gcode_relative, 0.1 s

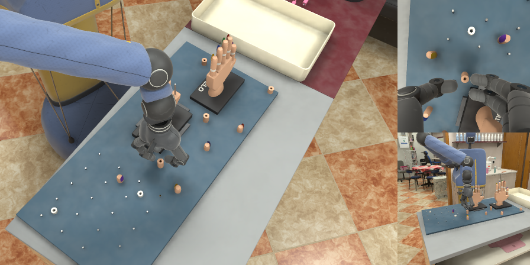R 775 -114 64, 0 0 -100, -90 -44 0, 21, tips 0 -23 158, 15 21 160, -15 21 160. Camera 1225 -416 1101, -37 36 -85, 63 78 6

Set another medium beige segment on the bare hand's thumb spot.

G91 G1 X-0.1 Y-0.2 Z-3.3 A0.0 B0.0 C0.0 S21.7
